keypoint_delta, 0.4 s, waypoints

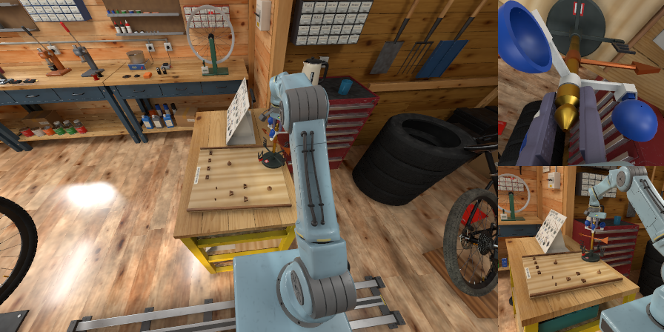R 129 467 681, 0 100 1, -78 0 63, 21. Base. Camera 708, 0 74 67, 100 0 0

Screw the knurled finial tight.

R508500503466500504529500493 B500500500
